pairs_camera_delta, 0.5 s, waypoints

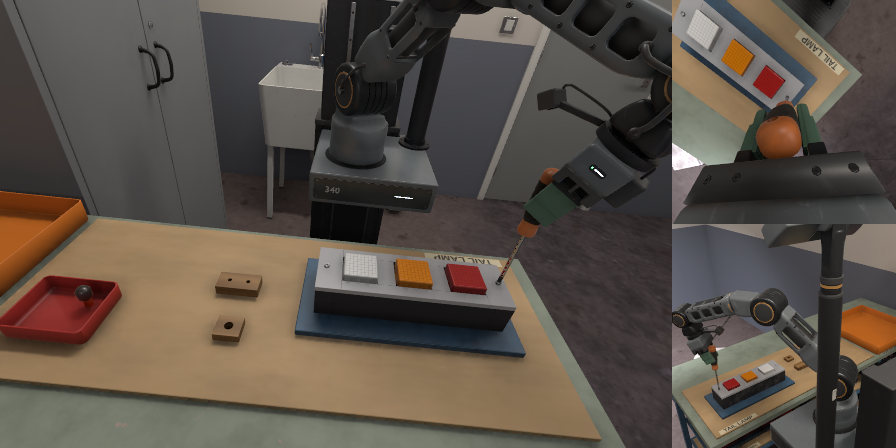R 286 -25 457, -34 56 75, 71 -37 60, 33. Base. Camera 461, 8 -81 -58

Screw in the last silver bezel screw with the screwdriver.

position x=+3 y=-8 z=-2 rotation rx=+1.5 ry=-18.8 rz=-13.5 grip=-33
